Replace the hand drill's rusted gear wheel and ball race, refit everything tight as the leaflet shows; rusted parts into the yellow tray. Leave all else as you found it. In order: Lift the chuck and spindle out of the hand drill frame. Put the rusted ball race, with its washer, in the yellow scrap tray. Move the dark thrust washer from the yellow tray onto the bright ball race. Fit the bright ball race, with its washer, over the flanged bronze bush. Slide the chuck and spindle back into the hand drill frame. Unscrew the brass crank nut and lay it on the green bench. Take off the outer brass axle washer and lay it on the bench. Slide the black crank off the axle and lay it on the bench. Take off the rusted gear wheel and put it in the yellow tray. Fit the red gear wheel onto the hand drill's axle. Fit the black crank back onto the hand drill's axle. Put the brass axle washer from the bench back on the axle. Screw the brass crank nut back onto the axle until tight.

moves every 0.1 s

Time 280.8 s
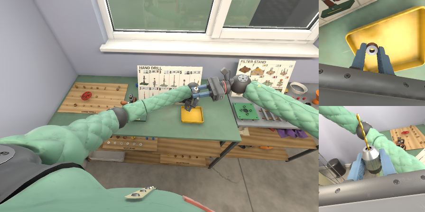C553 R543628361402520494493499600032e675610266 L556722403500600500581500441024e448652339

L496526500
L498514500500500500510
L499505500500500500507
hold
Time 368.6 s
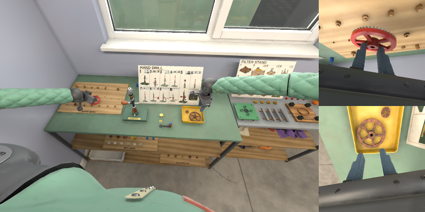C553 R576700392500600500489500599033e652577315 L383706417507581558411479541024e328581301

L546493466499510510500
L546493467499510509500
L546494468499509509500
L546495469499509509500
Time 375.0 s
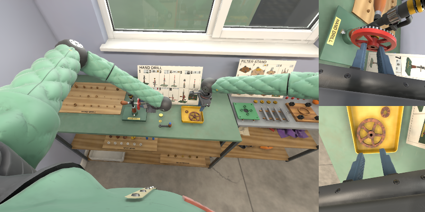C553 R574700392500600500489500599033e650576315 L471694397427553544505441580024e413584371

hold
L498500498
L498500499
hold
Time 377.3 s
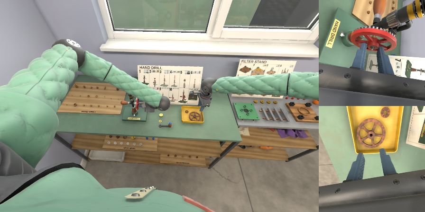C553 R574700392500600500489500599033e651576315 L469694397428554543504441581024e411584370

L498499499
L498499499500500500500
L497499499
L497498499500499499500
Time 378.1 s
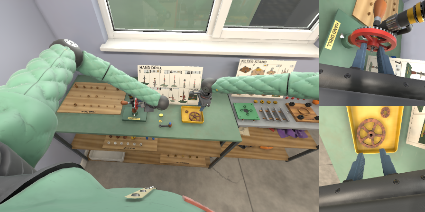C553 R574700392500600500489500599033e651576315 L467694397427555542502441581024e409584370

L497498498499499499500
L497498499
hold
L498499499
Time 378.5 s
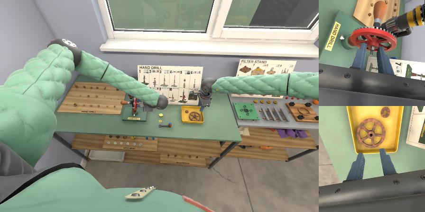C553 R574700391500600500489500599033e651576315 L466694397428556541501442581024e408583369

L498499499
L498498499
L498498498
L498498499
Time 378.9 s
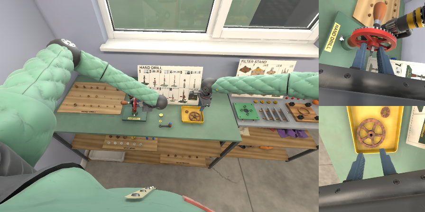C553 R574700392500600500489500599033e651576315 L465694398428556541501442581024e407583369

L498498499500500499500
L498498498
L497499498
L497499499500499500500
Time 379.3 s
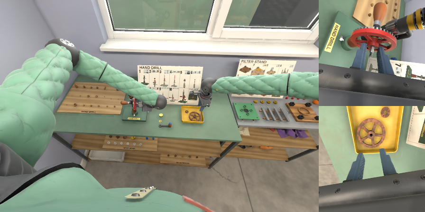C553 R574700391500600500489500599033e650576315 L465694397428557541501442581024e406583369

hold
L497499499
L497499499500500500500
hold
L497499499500500499500
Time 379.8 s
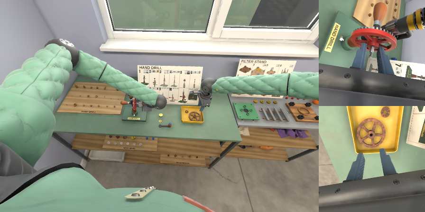C553 R574700392500600500489500599033e650576315 L464694398428557541500442581024e405583369

L500498499500500500500
hold
hold
L499498499
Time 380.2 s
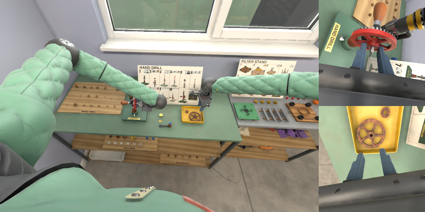C553 R574700392500600500489500599033e651576315 L465694398429557541500442582024e406583369

hold
L499499499500500500511
hold
hold
hold
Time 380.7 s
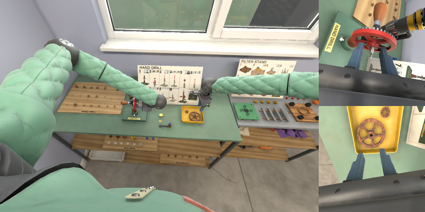C553 R574700392500600500489500599033e651576315 L465694398429557541500442582035e405583369

L504495497
L513487491
L520482486501500498526
L517482482503499492500
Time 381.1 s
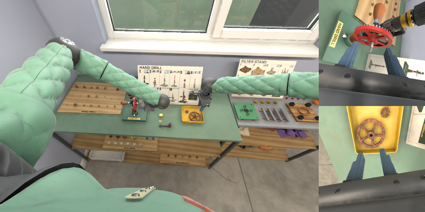C553 R574700392500600500489500599033e651576315 L470689394430559541499442581061e407582370

L507484479505499486500
L493486477506498482500
R491499497500501500497 L481488476505498481500
R473502493500504500500 L472490477505498481500
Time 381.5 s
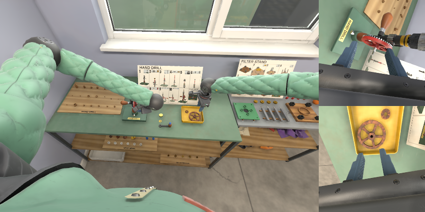C553 R572700391500600500490500600033e650577315 L466684385446571545481438576061e391579364

R457505490500507500500 L467493482505497481500
R450507489500507500500 L461496488504496481500
R452506488500505500500 L457499497504496481500
R451506487500504500500e468513519 L453502505504496481500
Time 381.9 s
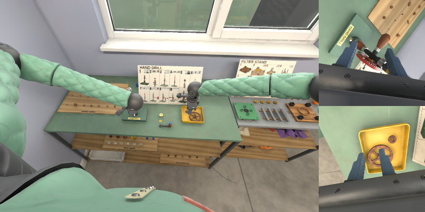C553 R552703387500600500499500600030e642581321 L450683381465581547460441570061e365575349

R452505487500504500500e467512519 L452504512504496481500
R452506486500503500500 L452505519504496482500
R454508485500503500500 L454506523503496484500
R454511485 L454505527503495485500
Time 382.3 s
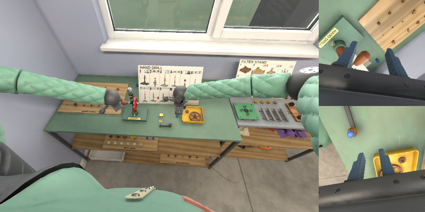C553 R533706381500600500504500600030e630585329 L431686390483585550442451565061e343571327

R456513486500502500500 L455505527503495485500e475491468
R457516485 L454505526504495485500
R456518483 L452504524504494485500
R457518484 L451502520504493484500
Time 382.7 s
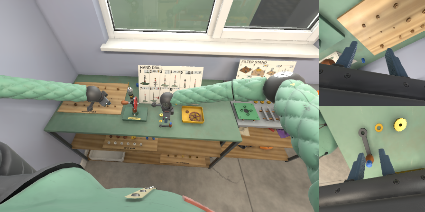C553 R514714375500600500505500600030e617593333 L410689401497585553427462557061e332568311

R464515487 L459499515504494486500
R480508492 L477498506503497492500
L494497501
hold
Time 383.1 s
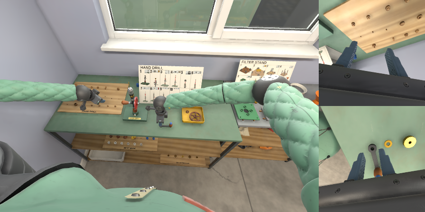C553 R507718373501600500505500600030e610598335 L402689405504583556421468552061e328566303

L503498499
hold
hold
R500497498 L501499498
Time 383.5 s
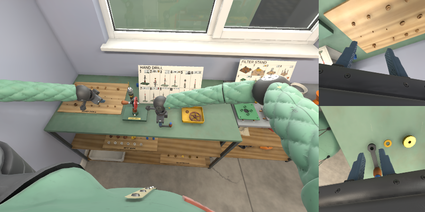C553 R507718373500600500505500600030e609598334 L402689404504583556421468552061e327566303

hold
hold
hold
R502513499500501501500e490510500
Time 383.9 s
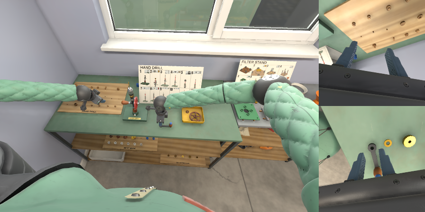C553 R507718373500600500505500600030e610598334 L403689405504583556421468552061e328567303

R503526499
R502524499
R501514499
R500508499
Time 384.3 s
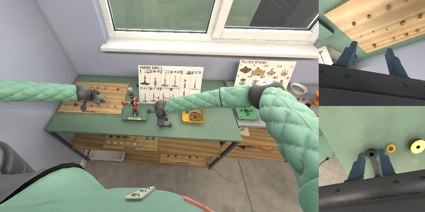C553 R507727373500600500506500600030e607603333 L402689404504583556421468552061e328567303

R501508498
R501505498
hold
hold
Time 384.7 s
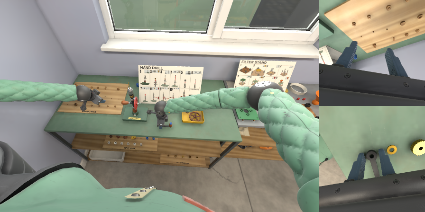C553 R508729373500600500506500600030e607605333 L402689405504583556421468552061e328567304

R501500499500500500470
hold
hold
hold
R500499498
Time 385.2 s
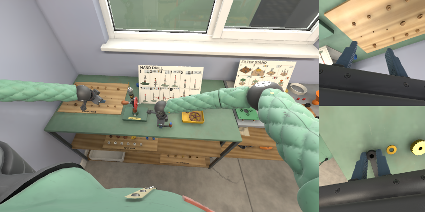C553 R508729373500600500506500600020e607604333 L402689405504583556421468552061e328567304

R500491498
R500482498500500502500
R498479500501499508500
R496482500501498515500
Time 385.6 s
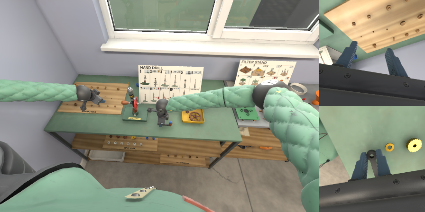C553 R507723373492600501505500600020e611602332 L403689404504583556421468552061e328567303

R495485501501498519500
R494486502502498520500
R492487503502498520500
R491487504501498519500
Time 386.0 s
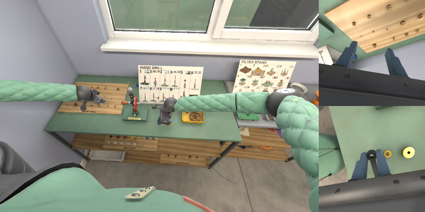C553 R503718375464593502502499600020e623606325 L402689405504583556421468552061e327567304

R490487506501498519500
R489487506501498520500
R489487506501499520500
R489486507501499520500
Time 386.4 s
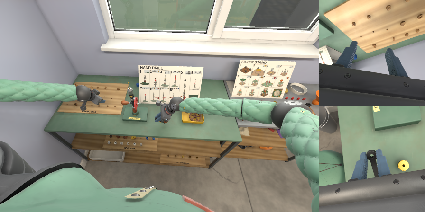C553 R498713378440580501500498600020e630615317 L402689405504583556421468552061e327567303

R488487508502499520500
R487486509502500520500
R487487510501500520500
R486486511501500520500
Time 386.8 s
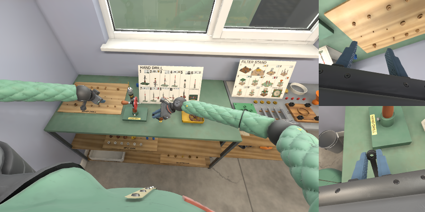C553 R492707382419559501499497600020e630630307 L402689405504583556421468552061e327567304

R484486512501500519500
R483485513500501519500
R481484514500501520500
R481484514500501520500
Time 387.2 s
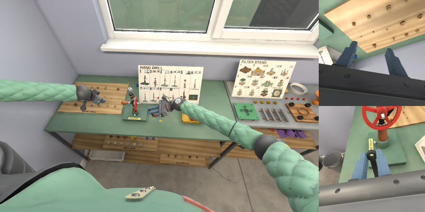C553 R485702388406535502501497600020e621647297 L402689405504583556421468552061e327567304

R480483514500502520500
R480482515500502520500
R480480515500502520500
R482480514499502518500
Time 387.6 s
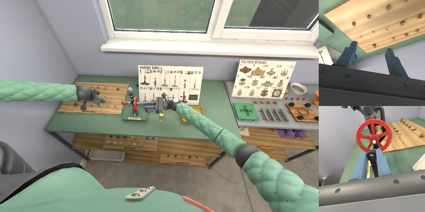C553 R477694395400506504504499600020e604659292 L402689405504583556421468552061e328567304

R489487508499502511500
R496493502500501505500
hold
hold
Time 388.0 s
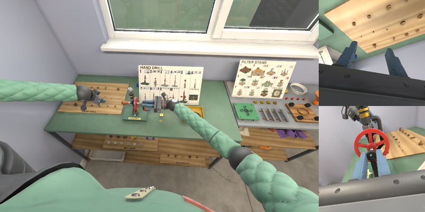C553 R475692397400499505505500600020e598662290 L403689405504583556421468552061e328567304

hold
hold
hold
R498499499
R496499499
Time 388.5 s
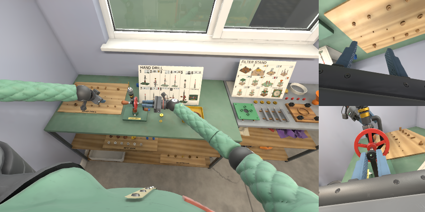C553 R474693397400499505505500600020e598662291 L402689405504583556421468552061e328567304

R494498499
R495498499
R496498499
R496499499
